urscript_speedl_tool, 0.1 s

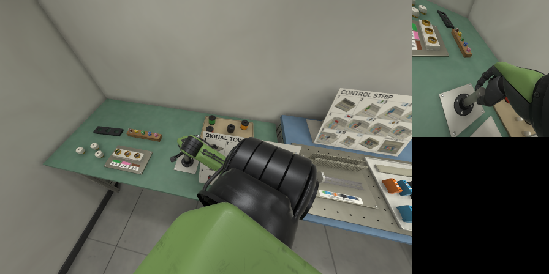R -110 630 359, 0 100 0, -44 0 90, 4, tips 6 33 125, 24 59 125, 7 45 70, -10 42 62. Base. Head -52 54. Camera 753, 0 81 59, 100 0 0

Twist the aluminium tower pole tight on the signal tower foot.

speedl(in_tool([0.000, 0.000, 0.000, 0.00, 0.00, 0.00]), a=5)
rq_move(255)
set_thumb([0.002, 0.003, -0.012])
set_index([-0.017, -0.002, -0.003])
set_middle([0.000, 0.000, 0.000])
set_ring([0.000, 0.000, 0.000])
set_base([0.000, 0.000, 0.00])
set_head([0.00, 0.00])
